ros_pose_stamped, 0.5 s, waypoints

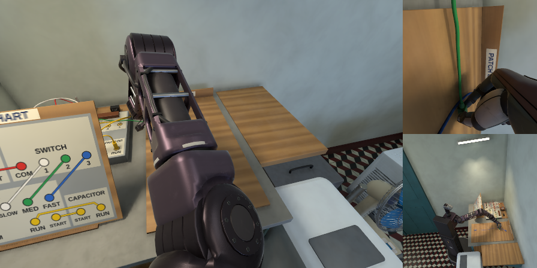R 276 -673 22, -67 -29 -69, 40 -92 0, 2, tips 12 28 105, 13 50 106, 6 37 62, -8 34 55, -18 32 50. Base. Head -80 42. Camera 65 -86 484, 13 -73 -67, -98 -17 0
pose: {position: {x: 0.2761, y: -0.6734, z: 0.0220}, orientation: {x: 0.899, y: 0.187, z: -0.388, w: 0.082}}
gripper: {position: 0.0023}
thumb: {thumb_x: 0.0124, thumb_y: 0.0284, thumb_z: 0.1052}
index: {index_x: 0.0132, index_y: 0.0502, index_z: 0.1062}
middle: {middle_x: 0.0056, middle_y: 0.0365, middle_z: 0.0618}
ring: {ring_x: -0.0083, ring_y: 0.0342, ring_z: 0.0552}
little: {little_x: -0.0180, little_y: 0.0324, little_z: 0.0502}
base: {forward: 0.0000, left: 0.0000, turn_left: 0.000}
head: {pan: -1.396, tilt: 0.734}

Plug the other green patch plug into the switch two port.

pose: {position: {x: 0.2764, y: -0.6733, z: 0.0222}, orientation: {x: 0.898, y: 0.187, z: -0.390, w: 0.083}}
gripper: {position: 0.0000}
thumb: {thumb_x: 0.0144, thumb_y: 0.0446, thumb_z: 0.0983}
index: {index_x: 0.0163, index_y: 0.0348, index_z: 0.0994}
middle: {middle_x: 0.0056, middle_y: 0.0366, middle_z: 0.0581}
ring: {ring_x: -0.0083, ring_y: 0.0342, ring_z: 0.0520}
little: {little_x: -0.0175, little_y: 0.0329, little_z: 0.0482}
base: {forward: -0.0006, left: -0.0003, turn_left: 0.000}
head: {pan: -1.388, tilt: 0.734}
